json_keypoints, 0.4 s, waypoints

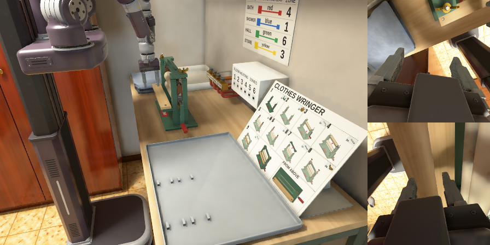R 327 114 178, 3 0 -100, 100 1 3, 53. L 348 323 348, 0 0 -100, -56 -83 0, 94. Base. Camera 228 -1084 592, 18 86 -47, 97 -23 -3
{"right": {"points": [323.3, 114.4, 297.9, 290.4, 113.8, 176.9, 362.9, 114.6, 178.9]}, "left": {"points": [347.0, 323.6, 468.4, 315.5, 276.5, 348.3, 379.7, 370.4, 348.4]}, "base": [0.0, 0.0, 0.000]}

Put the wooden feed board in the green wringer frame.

{"right": {"points": [297.8, 29.3, 341.5, 262.7, 28.2, 221.2, 335.2, 29.0, 221.9]}, "left": {"points": [347.2, 322.9, 468.5, 315.8, 275.8, 348.4, 380.0, 369.7, 348.7]}, "base": [0.0, -0.1, 0.000]}
